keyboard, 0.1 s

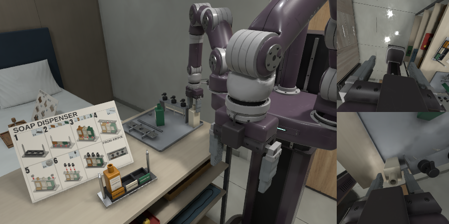R 120 574 1163, 0 100 -1, -54 1 84, 59. L 123 308 348, 0 100 0, -69 0 73, 94. Base. Camera 692, -2 45 89, 100 4 0

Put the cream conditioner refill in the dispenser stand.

R> f5
